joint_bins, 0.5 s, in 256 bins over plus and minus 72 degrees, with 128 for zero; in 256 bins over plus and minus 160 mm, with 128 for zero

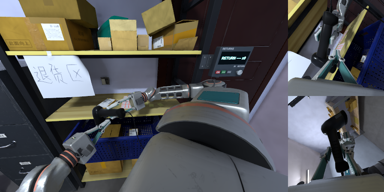R joints 84 103 -95 119 -17 62 -8, 422 -350 148, 37 93 -7, -35 7 -93, 39. L joints 54 0 -74 95 -136 18 -71, 448 -323 86, 13 -99 0, -34 -5 -94, 0. Torso joints 287. Camera 93 -81 434, 43 -78 -45, -88 -48 0

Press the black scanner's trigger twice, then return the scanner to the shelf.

128 128 128 128 128 128 128 52 135 127 130 127 132 131 129 0 128
